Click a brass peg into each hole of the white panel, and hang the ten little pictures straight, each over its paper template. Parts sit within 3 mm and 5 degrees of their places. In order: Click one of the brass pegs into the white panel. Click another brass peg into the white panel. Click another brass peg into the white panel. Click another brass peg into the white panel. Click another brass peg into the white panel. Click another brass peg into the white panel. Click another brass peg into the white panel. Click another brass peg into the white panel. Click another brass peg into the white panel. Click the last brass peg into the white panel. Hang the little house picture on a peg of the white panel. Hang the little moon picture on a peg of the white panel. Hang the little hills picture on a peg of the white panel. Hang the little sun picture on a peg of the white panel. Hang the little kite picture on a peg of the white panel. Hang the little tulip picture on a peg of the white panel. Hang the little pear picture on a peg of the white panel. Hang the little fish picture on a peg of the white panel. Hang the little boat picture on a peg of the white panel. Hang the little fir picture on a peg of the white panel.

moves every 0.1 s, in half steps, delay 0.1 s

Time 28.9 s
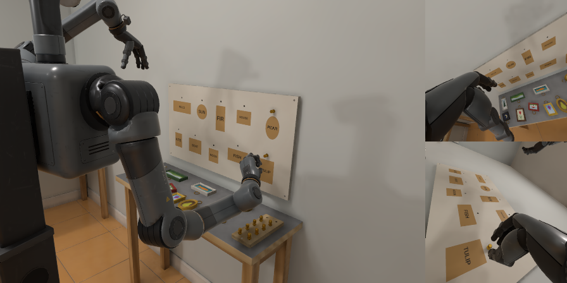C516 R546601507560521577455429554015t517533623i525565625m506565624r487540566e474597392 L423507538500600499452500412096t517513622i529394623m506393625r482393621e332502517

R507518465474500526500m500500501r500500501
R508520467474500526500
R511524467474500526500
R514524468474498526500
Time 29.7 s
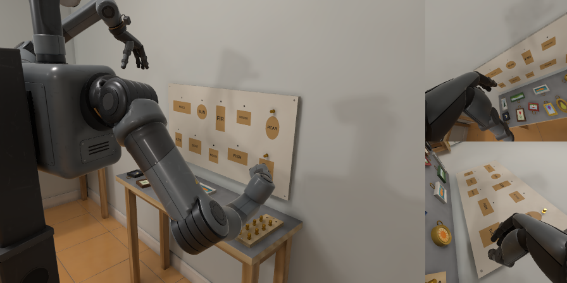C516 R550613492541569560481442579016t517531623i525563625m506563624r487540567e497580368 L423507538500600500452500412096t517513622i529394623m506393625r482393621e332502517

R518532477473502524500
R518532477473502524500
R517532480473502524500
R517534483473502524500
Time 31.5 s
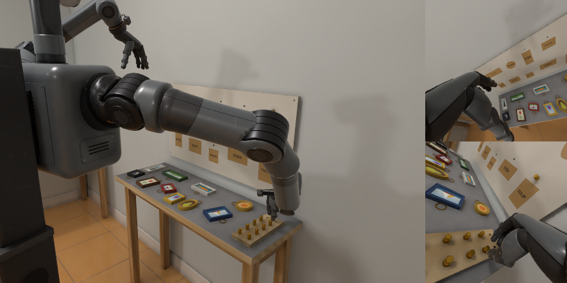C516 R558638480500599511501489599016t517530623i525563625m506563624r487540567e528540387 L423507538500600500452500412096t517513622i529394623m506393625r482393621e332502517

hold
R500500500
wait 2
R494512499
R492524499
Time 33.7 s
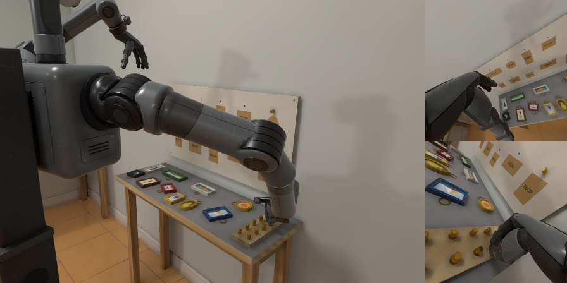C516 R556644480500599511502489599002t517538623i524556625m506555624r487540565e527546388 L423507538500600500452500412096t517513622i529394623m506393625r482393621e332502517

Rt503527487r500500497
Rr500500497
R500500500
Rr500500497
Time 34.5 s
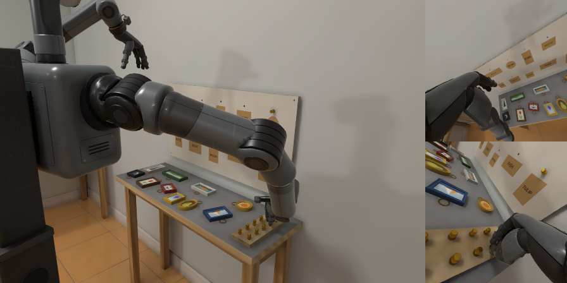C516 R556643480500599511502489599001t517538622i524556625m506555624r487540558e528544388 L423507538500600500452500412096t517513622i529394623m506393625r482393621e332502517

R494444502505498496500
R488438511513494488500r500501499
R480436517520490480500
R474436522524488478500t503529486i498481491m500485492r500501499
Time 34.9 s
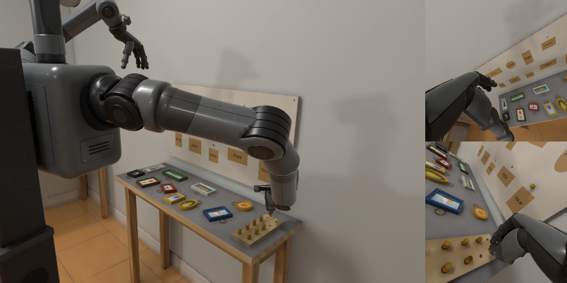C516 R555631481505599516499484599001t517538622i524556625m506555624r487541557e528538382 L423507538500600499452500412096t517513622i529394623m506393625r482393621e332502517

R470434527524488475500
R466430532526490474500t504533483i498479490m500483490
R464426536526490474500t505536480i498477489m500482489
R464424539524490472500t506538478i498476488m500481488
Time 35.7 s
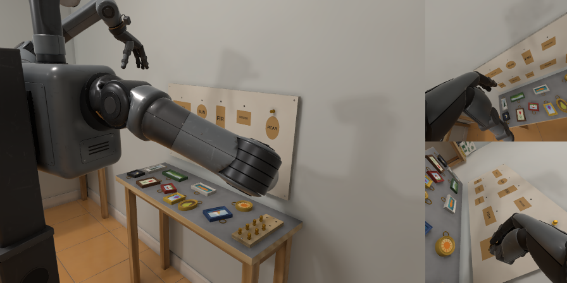C516 R542598498536578552472456585000t517539622i524556625m506555624r486542556e519551368 L423507538500600499452500412096t517513622i529394623m506393625r482393621e332502517

R458420555522492472500t504528486i498481491m500485492
R461422555522494469500t504528487i499482492m500486492
R461426555522494469500t504529486i498481491r500500501
R464428556520494470500t503528487
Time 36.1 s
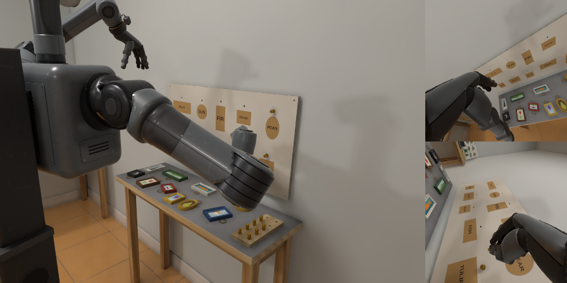C516 R534579510548558565457451576001t517538622i524556625m506555624r486543555e517559373 L423507538500600500452500412096t517513622i529394623m506393625r482393621e332502517

R467432556519496469500t504531485i498480491m500484491
R471436556519496469500t505534481i498478489m500482489e493534555
R476442552519498469500t506538478i498476488m500481488e487538557
R479448550519498469500
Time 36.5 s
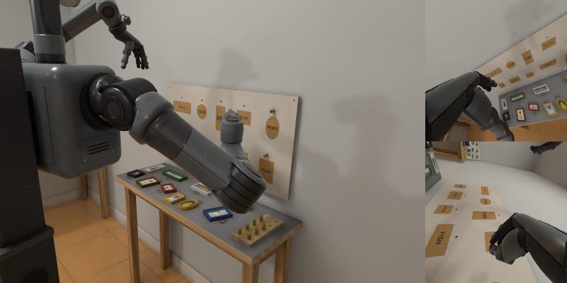C516 R527563523557535574443452567001t517538622i524556625m506555624r486543556e516567384 L423507538500600500452500412096t517513622i529394623m506393625r482393621e332502517

R485454548519498469500
R494460546519500469500
R499470543518500470500
R507482540512500476500
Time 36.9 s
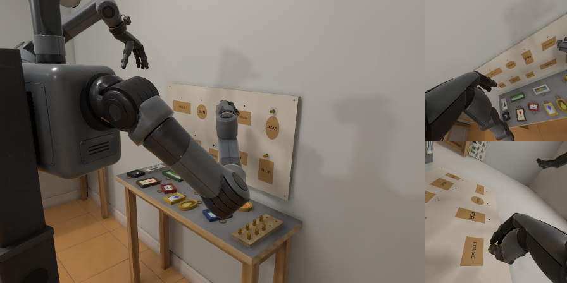C516 R524552534562509578432458560000t517539622i524556625m506555624r486543556e508579398 L423507538500600500452500412096t517513622i529394623m506393625r482393621e332502517

R512490533508500484500
R510494517t505535481i498477489m500482490
R504498505502500499500t504528486i498481491m500485492r500500499
Rt503526488i499482492m500486493
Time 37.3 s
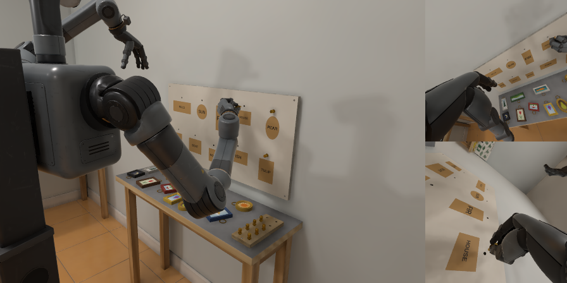C516 R525549541562496578426463557000t517539622i524556625m506555624r486543556e498586409 L423507538500600500452500412096t517513622i529394623m506393625r482393621e332502517

hold
Rm500486492
hold
R506500505502502499500
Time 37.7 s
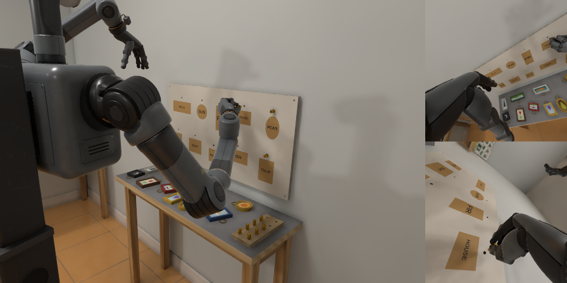C516 R526549541563496578426463557001t517538622i524556625m506555624r486543556e498586409 L423507538500600500452500412096t517513622i529394623m506393625r482393621e332502517

R516502515505504496500
R519502523505504496500
R518502521
R513500515
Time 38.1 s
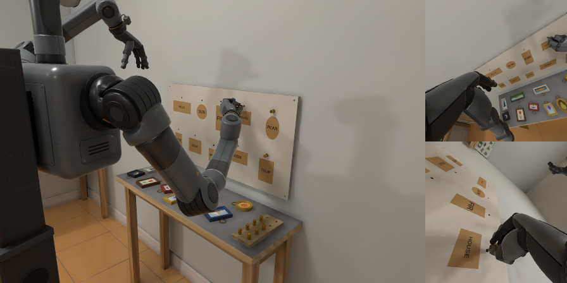C516 R529549544564493576427463558001t517538622i524556625m506555624r486543555e493588415 L423507538500600500452500412096t517513622i529394623m506393625r482393621e332502517

R506500505
Rt504530485i498480490m500485491r500500501
Rt505534482i498478489m500483490
Rt506538478i498476487m500481488
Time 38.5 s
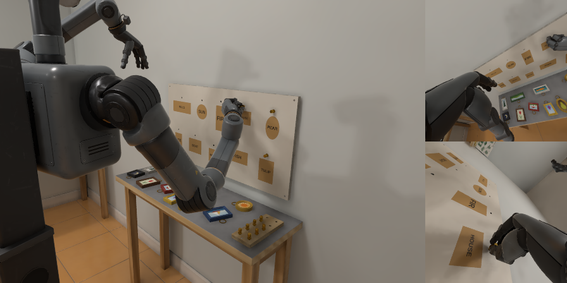C516 R530549545564492576427463558001t517538622i524556625m506555624r486543556e492588417 L423507538500600500452500412096t517513622i529394623m506393625r482393621e332502517

R506502505
R514504509
R523506518
R532508524
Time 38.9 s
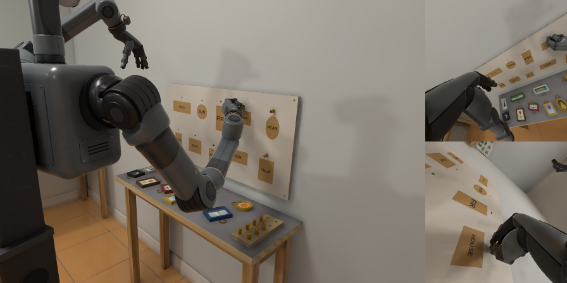C516 R531549546564492576427463558000t517538622i524555624m506555623r486543556e492587418 L423507538501600500452500412096t517513622i529394623m506393625r482393621e332502517

R536512526t506538477i498478489
hold
R529514519
hold
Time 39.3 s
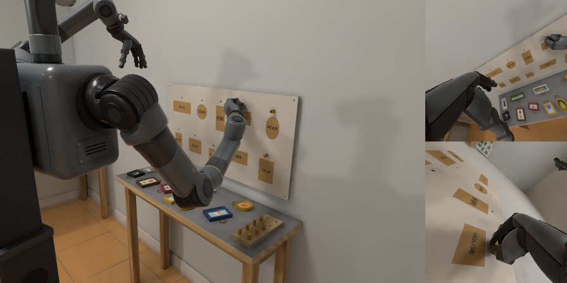C516 R532549548563491577426463557000t517539622i524555624m506555623r486543556e491587421 L422507536501600500452500412096t517513622i529394623m506393625r482393621e332502517

hold
R514506509498502501500t503520491i499488495m500489495
R503502500500500500500t500499500i500499500m500499500
R501500502i500501500m500500499
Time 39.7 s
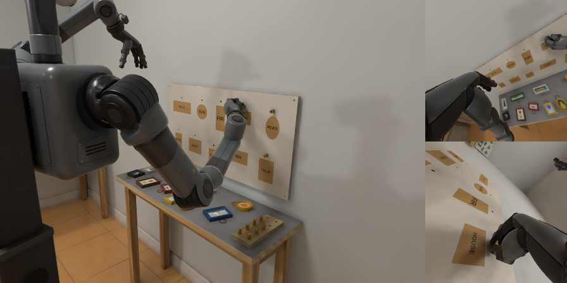C516 R532549547563491577426463557000t517540622i524556625m506556624r486543556e491587420 L422507537501600500452500412096t517513622i529394623m506393625r482393621e332502517

R501500502t500499500m500501500
Rt500499500i500502500m500502500
Rt500498500i500502500m500502500
R500502500t500491500i501510499m500510500r500498504
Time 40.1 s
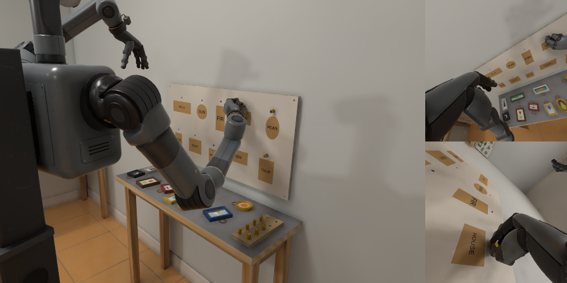C516 R532549547563491577426463556005t517536622i524558625m506558623r486543556e491587420 L423507538500600500452500412096t517513622i529394623m506393625r482393621e332502517

R498502497t500484501i501515499m500516501r500499505
R484500485t500488501i501512500m500515501r500499505
R472500471498500501500t500501501i500498501m500498501r500498507
R467506458496500508500i500497500m500496500
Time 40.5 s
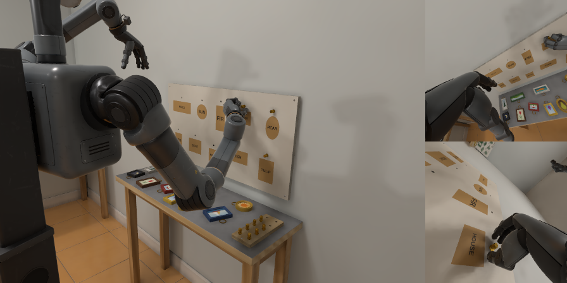C516 R531549546563491577426463556032t517523623i526572624m506572624r487542561e491588418 L423507538500600499452500412096t517513622i529394623m506393625r482393621e332502517

R471512450492500516500t500506500i500495500m500495500
R482520451486498522500t500501500i500499500r500500501
R493528456484498529500t501508498i500495499m500496499r500500499
R501538457482498533500t500501500i500498500m500498500r500501500
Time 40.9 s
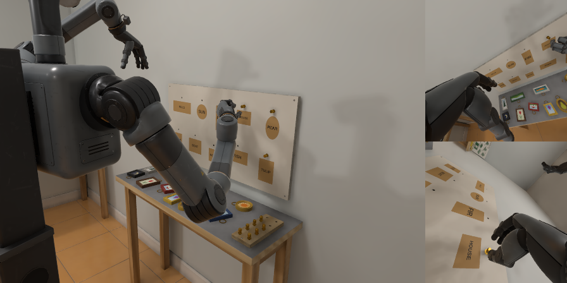C516 R524552536563503577430459559022t517529623i525567625m506568625r487540566e500585403 L423507538501600499452500412096t517513622i529394623m506393625r482393621e332502517

R505544456481500531500t500504499i500497499m500497499
R511550455481500531500t501514495i499492498m500493497r500500498
R516554454481502531500t499500500i500499500m500499500r500499500
R522560452481502531500t501507498i500497499m500496499r500500499
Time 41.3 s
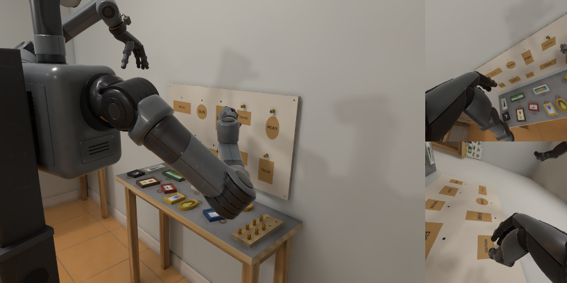C516 R525561528560526576439453564014t517533622i525564624m506564624r487541566e513572388 L423507538500600499452500412096t517513622i529394623m506393625r482393621e332502517

R525566452481502531500t499490503i500504501m500502502r500500502
R527570453480504530500i500503501
R529572452480506530500r500500501
R530574453480506530500t500497501
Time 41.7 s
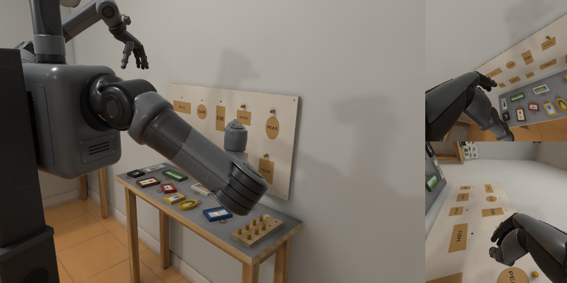C516 R530578515550553568454450573013t517533623i525563624m506562624r487540567e516564377 L423507538500600499452500412096t517513622i529394623m506393625r482393621e332502517

R533576454480506530500
R534578455478506528500
R534578458477508529500
R535578460477508529500
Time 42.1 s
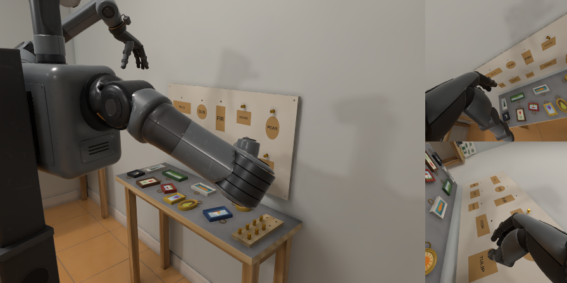C516 R537596505539573556469453583017t517530624i525564624m506563624r487540567e518557372 L423507538500600500452500412096t517513622i529394623m506393625r482393621e332502517

R535576462477508526500
R532574466477510526500
R529572469477510526500
R527568473474510526500
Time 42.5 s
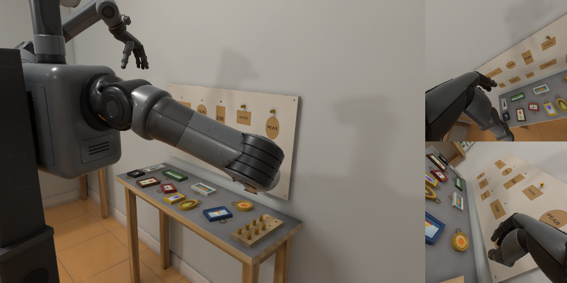C516 R543611497526587542482462591017t517530624i525564624m506563624r487540567e523548374 L423507538500600500452500412096t517513622i529394623m506393625r482393621e332502517

R527566476474510526500
R525562480475510523500
R520560483476510522500e517472557
R515550487482508516500e511492549
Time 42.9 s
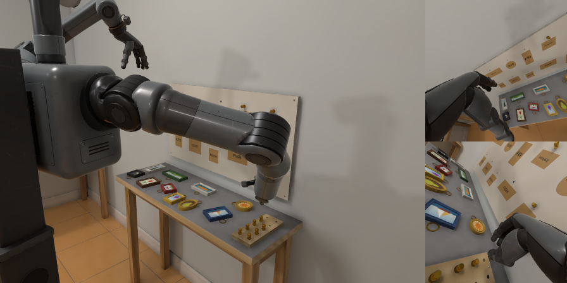C516 R548627490510597524495477597017t517530624i525564624m506563624r487540567e528539384 L423507538500600500452500412096t517513622i529394623m506393625r482393621e332502517

R509544491487504509500
R502526496494502505500
hold
hold
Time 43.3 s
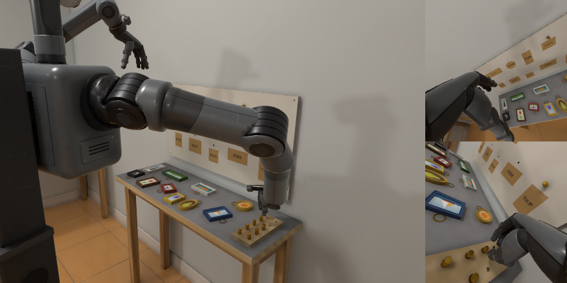C516 R551638488500599511502489599017t517530624i525564624m506563624r487540567e529539392 L423507538500600500452500412096t517513622i529394623m506393625r482393621e332502517

hold
R494514499
R489526498500498500500
R490532497
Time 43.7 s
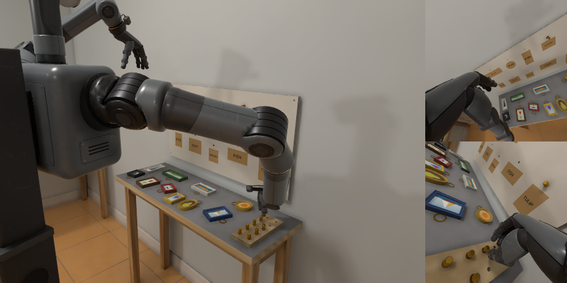C516 R550639488500599511502489599017t517530624i525564624m506563624r487540567e529540392 L423507538500600500452500412096t517513622i529394623m506393625r482393621e332502517

R497528500
R497518500
hold
hold
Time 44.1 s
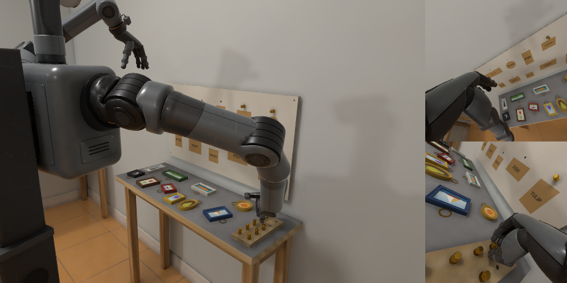C516 R549645487500599511501489599017t517530624i525564624m506563624r487540567e528545392 L423507538500600500452500412096t517513622i529394623m506393625r482393621e332502517

Rt500504500i500498500m500497500
Rt500506500i500496500m500495500
Rm500495500
Rt500505500i500496500m500495500
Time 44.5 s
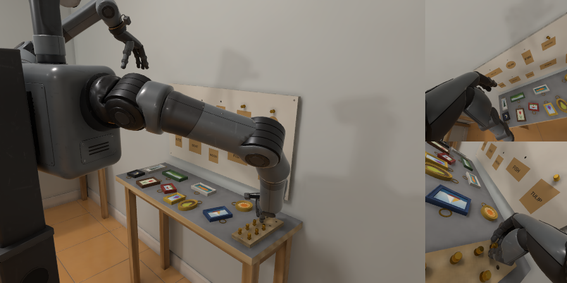C516 R549645487500599511501489599014t517532624i525563624m506562625r487540567e528545392 L423507538500600500452500412096t517513622i529394623m506393625r482393621e332502517

Rt500505500i500496500m500495500
Rt500500499i500496500m500500499
Rt501509497i500497499m500496498
Rt503526489i499489496m500488494r500500498
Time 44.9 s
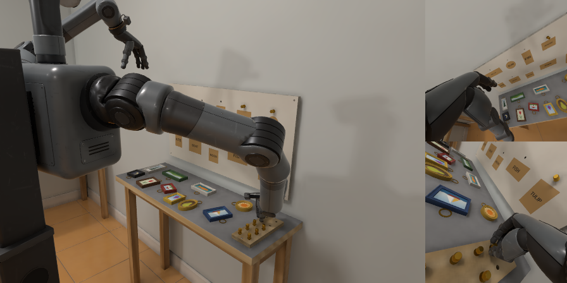C516 R549644487500599511501489599006t517535624i525558625m506557625r487540567e528545392 L423507538500600500452500412096t517513622i529394623m506393625r482393621e332502517

Rt504533484i499486493m500484492r500500497
Rt504530485i499485493r500500497
Rt504529486r500500497
Rt504528487m500484492r500500497
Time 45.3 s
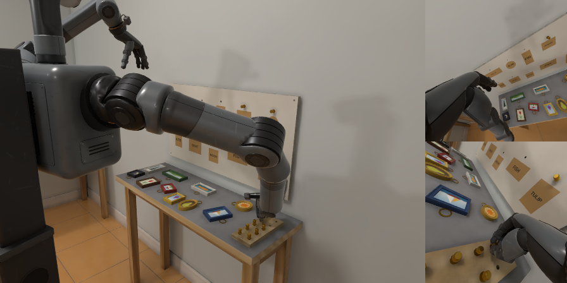C516 R549645487500599511501489599001t517540623i524558624m506556624r487540564e528545392 L423507538500600500452500412096t517513622i529394623m506393625r482393621e332502517

Rr500500497
hold
Rr500500497
R500496500
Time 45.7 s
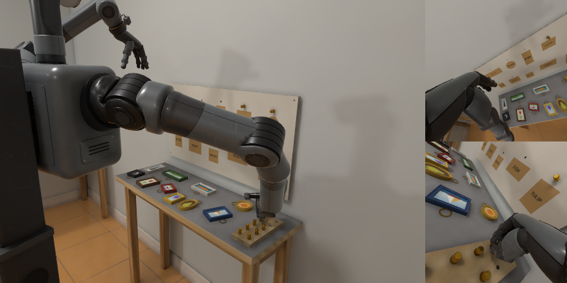C516 R549645487500599511501489599001t517540623i525558624m506556625r487540561e528545392 L423507538500600500452500412096t517513622i529394623m506393625r482393621e332502517

R500482500
R498466501i499484493r500501498
R498454501502500499500
R495448504506498495500
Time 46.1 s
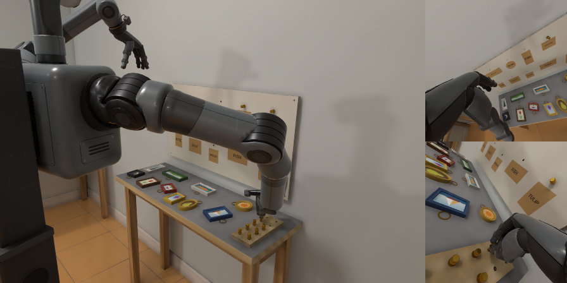C516 R549641487500599511501489599001t517540623i524558624m506556625r487541558e529541392 L423507538500600500452500412096t517513622i529394623m506393625r482393621e332502517

R487450509513494488500r500502499
R479456515519490481500
R477458519522488476500t505530485i499483493m500483491
R473460524526488474500
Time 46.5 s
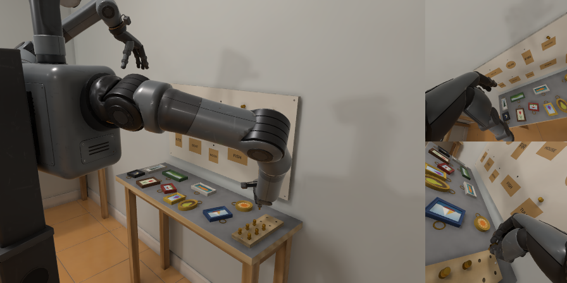C516 R547631489506598518497482598001t517540623i524558624m506556625r486542556e528540384 L423507538500600499452500412096t517513622i529394623m506393625r482393621e332502517

R470462530526490474500t505533482i498481492m500482489
R469464532526490474500t506537479i498479490m500480488
R465464538524490472500t507539477i498478489m500479487
R463466542524492472500
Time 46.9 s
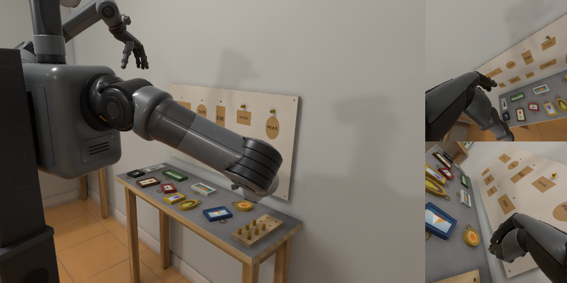C516 R541621497524589540482464592000t517540623i524558624m506556624r486543556e521554375 L423507538500600499452500412096t517513622i529394623m506393625r482393621e332502517

R461464545524492472500t505533482i498481491m500482489
R463466547522492472500t505531484i499482492m500483490
R462468550520492470500t505530484
R461470551520494470500t504529485i499483492m500484491
